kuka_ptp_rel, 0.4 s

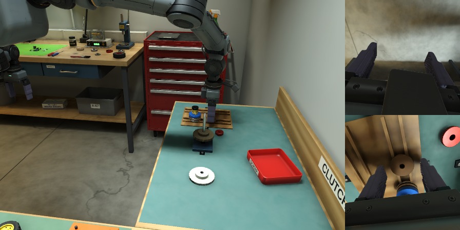R joints 37 82 -67 78 -60 0 -14, 336 -630 38, 0 0 -100, -99 -15 0, 64. L joints -28 -3 8 128 3 -101 -11, 267 287 33, 0 0 -100, 0 -100 0, 94. Torso joints 618. Base. Camera -609 -759 522, 85 27 -46, 30 -95 0

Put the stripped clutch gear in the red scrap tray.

R: PTP_REL {A1 -0.30, A2 14.21, A3 1.01, A4 15.59, A5 -0.97, A6 3.69, A7 5.02}
R: GRIP(57.4)
L: PTP_REL {A1 -0.01, A2 -0.01, A3 0.06, A4 0.02, A5 0.00, A6 -0.02, A7 -0.07}
